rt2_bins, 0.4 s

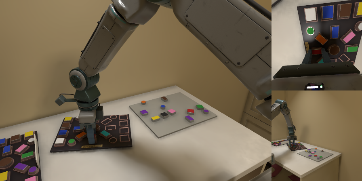R 575 218 26, -1 1 -100, 93 -37 -1, 33. Base. Camera 31 319 469, 80 -40 -45, -45 -89 -1

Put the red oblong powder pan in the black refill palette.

0 128 128 129 128 128 128 144 128 128 128
